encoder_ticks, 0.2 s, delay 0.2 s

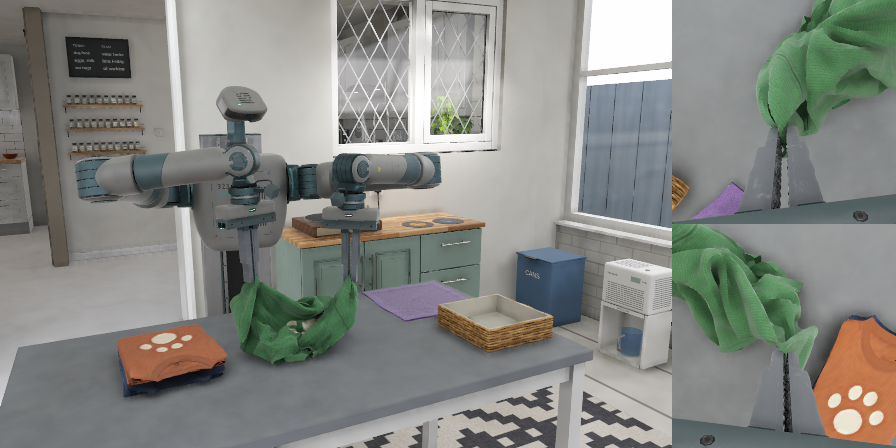R joints 100 21 -87 89 -82 94 -138, 640 -58 180, 4 3 -100, 45 -89 -1, 3. L joints 99 36 -90 98 97 -92 29, 631 181 152, 3 -3 -100, -53 -85 1, 7. Torso joints 581. Base. Camera 1800 -228 517, -94 30 -19, 31 95 -1
3191,2291,1053,3066,1117,3120,474,3,3178,2462,1027,3160,3152,997,2382,7,581,0,0,2048

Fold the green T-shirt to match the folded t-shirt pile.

3243,2347,1117,3117,1127,3115,409,5,3241,2520,1095,3181,3187,982,2308,7,581,0,0,2048
